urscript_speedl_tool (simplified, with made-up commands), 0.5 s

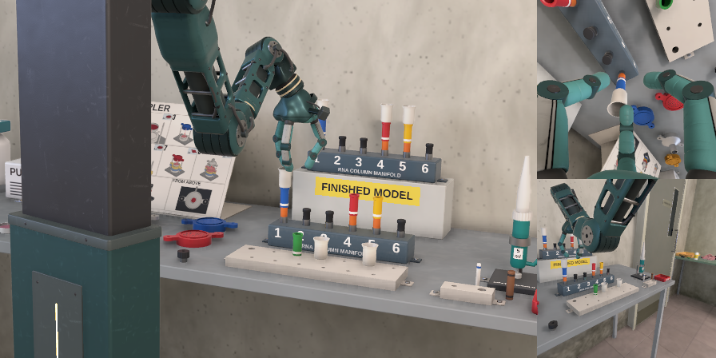R 66 354 1922, 1 100 2, -99 1 -14, 45, tips 0 -31 152, 27 16 152, -27 15 152. Base. Camera 551, 1 20 98, 100 -3 0

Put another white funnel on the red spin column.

speedl(in_tool([0.203, -0.053, 0.110, -0.01, 0.01, 0.00]), a=5)
rq_move(184)
set_thumb([0.000, 0.002, 0.003])
set_index([-0.001, 0.001, 0.002])
set_middle([0.000, 0.002, 0.002])
set_base([0.000, 0.000, 0.000])
